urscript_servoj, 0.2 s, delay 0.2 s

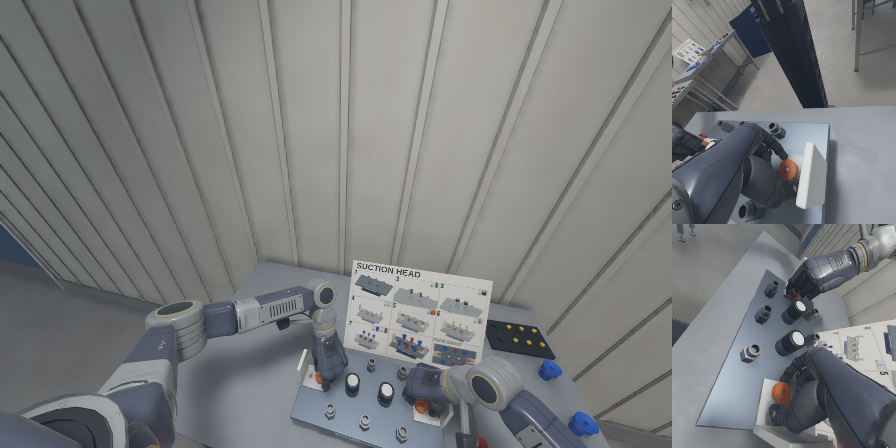R joints 65 43 -100 103 56 -67 -35, 390 -125 95, 0 -16 -99, 30 94 -15, 21, tips 16 22 124, 17 71 126, 7 45 63, -10 43 56, -22 42 51. L joints 35 62 -96 75 94 -89 -98, 390 133 96, 0 15 -99, 78 62 9, 20, tips 18 -23 124, 15 -70 125, 7 -45 62, -10 -43 56, -22 -42 51. Torso joints 735. Base. Camera 121 22 767, 82 21 -54, 25 -97 0
servoj([1.1411, 0.7582, -1.7451, 1.7943, 0.9798, -1.1754, -0.6165]) # right
rq_move(201) # right
set_thumb([0.016, 0.022, 0.124]) # right
set_index([0.017, 0.071, 0.126]) # right
set_middle([0.007, 0.045, 0.063]) # right
set_ring([-0.010, 0.043, 0.056]) # right
set_little([-0.022, 0.042, 0.051]) # right
servoj([0.6096, 1.0817, -1.6780, 1.3028, 1.6490, -1.5462, -1.7181]) # left
rq_move(203) # left
set_thumb([0.018, -0.023, 0.124]) # left
set_index([0.015, -0.070, 0.125]) # left
set_middle([0.007, -0.045, 0.062]) # left
set_ring([-0.010, -0.043, 0.056]) # left
set_little([-0.022, -0.042, 0.051]) # left
set_torso([0.735])
set_base([0.000, 0.000, 0.0000])

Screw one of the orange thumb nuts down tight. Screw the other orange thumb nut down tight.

servoj([0.7513, 0.9595, -1.5956, 1.4349, 1.4920, -1.4654, -1.4385]) # right
rq_move(202) # right
set_middle([0.007, 0.043, 0.070]) # right
set_ring([-0.010, 0.041, 0.062]) # right
set_little([-0.021, 0.040, 0.056]) # right
servoj([0.9894, 0.9646, -1.7408, 1.6437, 1.3739, -1.1866, -1.0014]) # left
set_thumb([0.016, -0.023, 0.124]) # left
set_index([0.015, -0.071, 0.125]) # left
set_middle([0.007, -0.045, 0.070]) # left
set_ring([-0.010, -0.041, 0.062]) # left
set_little([-0.021, -0.039, 0.056]) # left
set_torso([0.734])
set_base([0.000, 0.000, 0.0004])
